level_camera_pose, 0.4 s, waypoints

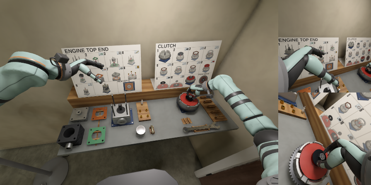R 345 515 473, 1 100 -1, -64 1 77, 16, tips 13 20 104, 13 59 105, 6 37 61. L -153 251 356, 76 62 17, 18 5 -98, 81, tips 13 10 103, 18 -89 104, 3 -89 105. Base. Camera 1447, 1 71 70, 100 -1 0
R586629368501600499436501577016t500500500i500500500m500500500 L462563339576562517518505402081t500500500i500500500m500500500 B500500500

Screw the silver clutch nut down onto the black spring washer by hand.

R586629369500600500401500514016i500499500m499500501 L462563339576562517518504402081
